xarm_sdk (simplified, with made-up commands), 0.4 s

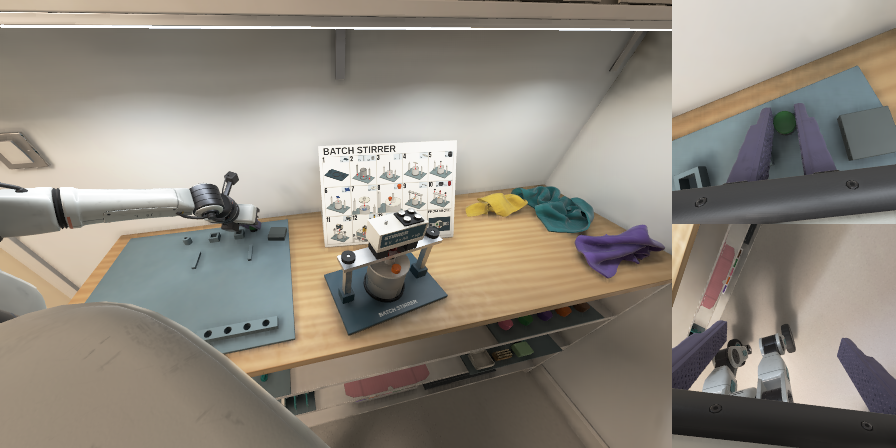R 360 -280 1129, 0 0 -100, -43 -90 0, 128. L 467 585 878, 53 31 -79, 49 -87 -1, 25. Base. Head 33 40. Camera 141 46 1357, 64 42 -64, 54 -84 0
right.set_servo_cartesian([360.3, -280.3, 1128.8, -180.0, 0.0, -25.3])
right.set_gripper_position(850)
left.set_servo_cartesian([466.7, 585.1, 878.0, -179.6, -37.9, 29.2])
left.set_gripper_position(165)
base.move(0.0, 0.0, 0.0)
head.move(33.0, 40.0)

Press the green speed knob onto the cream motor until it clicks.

left.set_servo_cartesian([467.4, 581.9, 888.8, -179.6, -37.9, 29.3])
left.set_gripper_position(0)
